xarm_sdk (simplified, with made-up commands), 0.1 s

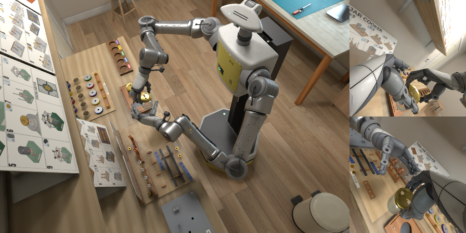R 583 -89 1078, 0 0 -100, 88 48 0, 59, tips 12 13 134, 26 90 135, 7 88 135, -11 47 60. L 601 -11 1116, -23 -96 -18, -97 23 0, 104, tips 9 10 133, 25 -112 135, 6 -113 135, -11 -113 131. Base. Camera 652 682 2061, -14 -50 -85, -91 40 -8
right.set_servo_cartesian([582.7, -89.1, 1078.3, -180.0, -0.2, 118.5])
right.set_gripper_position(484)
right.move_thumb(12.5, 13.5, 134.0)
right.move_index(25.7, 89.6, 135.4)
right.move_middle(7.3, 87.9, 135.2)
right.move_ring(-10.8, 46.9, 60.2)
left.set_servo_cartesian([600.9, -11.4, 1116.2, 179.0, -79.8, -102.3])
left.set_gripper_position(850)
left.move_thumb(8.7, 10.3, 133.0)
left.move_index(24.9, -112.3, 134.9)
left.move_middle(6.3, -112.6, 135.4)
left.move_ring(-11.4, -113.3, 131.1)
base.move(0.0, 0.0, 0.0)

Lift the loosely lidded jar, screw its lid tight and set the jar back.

right.set_servo_cartesian([582.9, -89.1, 1078.5, -179.9, -0.1, 118.5])
right.set_gripper_position(364)
right.move_thumb(13.6, 40.8, 129.7)
right.move_index(23.6, 75.6, 134.5)
right.move_middle(7.3, 76.0, 132.9)
right.move_ring(-10.8, 47.0, 60.2)
left.set_servo_cartesian([598.9, -29.1, 1066.3, 180.2, -83.2, -104.5])
left.move_thumb(8.4, 9.7, 133.4)
left.move_index(25.1, -111.9, 134.5)
left.move_middle(6.3, -112.4, 135.3)
left.move_ring(-11.3, -113.0, 130.9)
base.move(-0.1, 0.0, 0.0)
